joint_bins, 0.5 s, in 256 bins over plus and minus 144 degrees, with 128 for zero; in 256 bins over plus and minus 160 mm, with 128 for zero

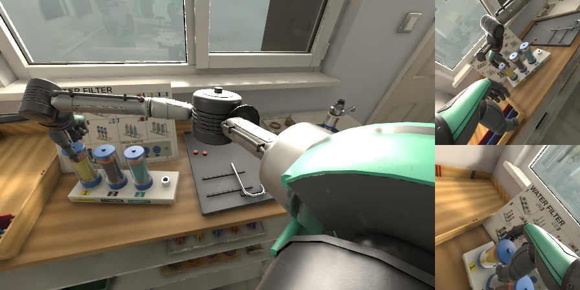R joints 84 20 -79 71 46 -76 62, 650 -66 172, -1 -1 -100, 99 -17 0, 61, tips 15 9 124, 24 84 125, 6 85 125, -9 40 63, -22 39 56. L joints -51 124 57 105 118 -47 -16, 496 155 261, -1 -1 -100, -58 81 0, 50, tips 15 -14 124, 21 -79 125, 4 -79 125, -12 -80 122, -27 -82 109. Torso joints 296. Base. Head -45 37. Camera 93 -62 542, 52 -57 -64, -71 -70 5

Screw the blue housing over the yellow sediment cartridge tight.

125 130 136 119 156 139 65 162 128 128 128 128 128 128 128 128 128 127 128 130 128 128 130 128 128 128 128 128 128 128 133 128 128 128 128 128 128 128 128 128 128 128 128 128 128 128 128 128 128 128 128 128
